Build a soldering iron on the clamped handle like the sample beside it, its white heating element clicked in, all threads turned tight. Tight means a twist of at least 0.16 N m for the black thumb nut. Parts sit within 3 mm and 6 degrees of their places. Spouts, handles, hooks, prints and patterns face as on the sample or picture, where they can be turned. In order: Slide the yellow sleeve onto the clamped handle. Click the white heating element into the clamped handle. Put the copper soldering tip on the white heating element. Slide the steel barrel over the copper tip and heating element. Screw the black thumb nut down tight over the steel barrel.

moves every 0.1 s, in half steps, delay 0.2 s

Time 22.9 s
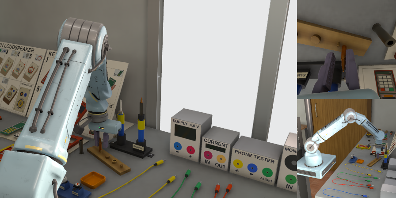C520 R464635497500600500408500538021e465535432

hold
R500500500500500500497
hold
hold
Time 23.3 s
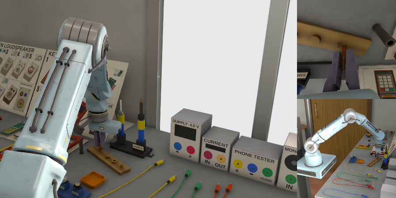C520 R464635497500600500408500538009e465535432

R500488500
R500472500
R502446503
R508422507500504500500
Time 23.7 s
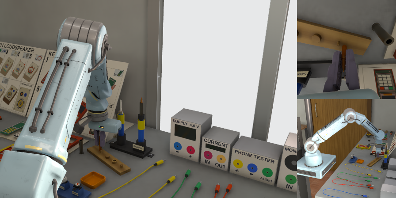C520 R464633497500600500408500538009e465535431

R517402512500514500500
R526394521500526500500
R534394529500536500500
R540398533500540500500
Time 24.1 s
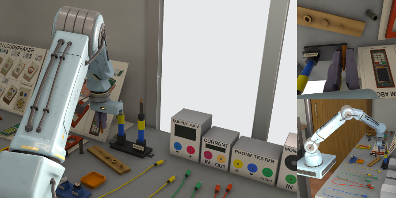C520 R466615498500600500411500545009e464529426

R544410535500544500500
R545424537500546500500
R540446533500542500500
R532472526500532500500
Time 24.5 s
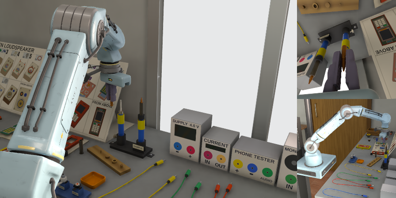C520 R475593505500600501429500571009e463528425

R520496517500520500500
R513510510500510500500
R505510504
hold
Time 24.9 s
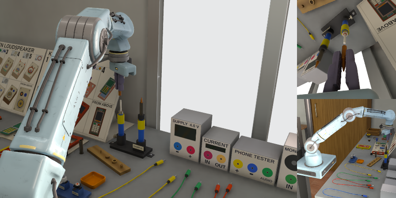C520 R481588510500600501445500584009e464533430

R500502500
hold
hold
hold
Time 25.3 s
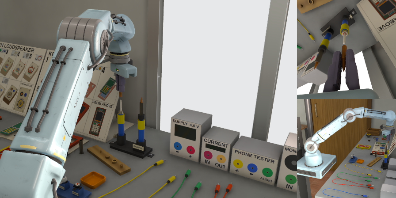C520 R481589510500600501446500584009e465534431

R500506500
R499514498500502497500
R499520498
R498524501500500500500
R501530502
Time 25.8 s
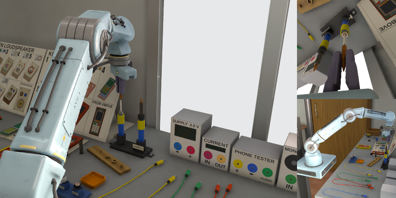C520 R481592510501600501446500584009e465534430

R500536500
R499528498
R500518500
hold
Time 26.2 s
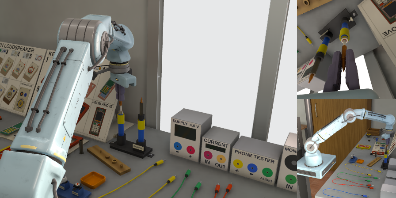C520 R481598510501600501446500584009e465535431

R500502500
hold
hold
R500502500500500500511
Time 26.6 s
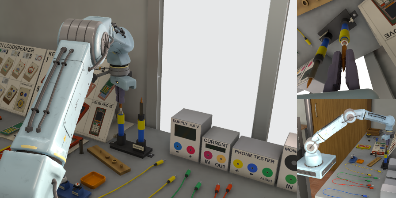C520 R481599510501600501446500584009e465535431

hold
hold
hold
hold
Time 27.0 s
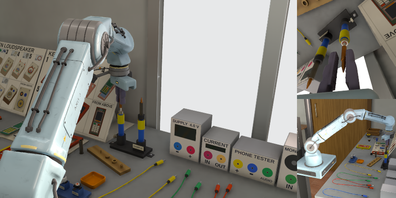C520 R481600510501600501446500584020e465535431

hold
hold
R493496500
R486492498
R476488491
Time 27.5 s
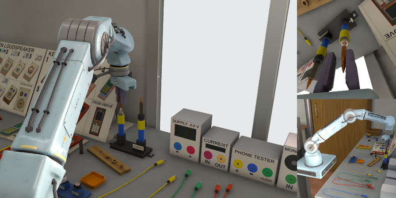C520 R481600510501600501446500584020e465535431

R468490484
R457498479
R443512477500500500503
R426532475
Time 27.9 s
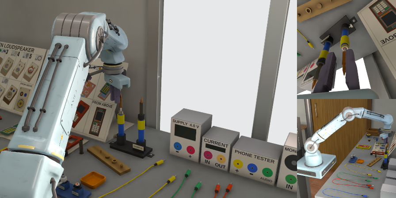C520 R475598508501600501446500584020e462532429

R416550475e471486492
R414568475498500501500
R423576477498500501503
R441578484
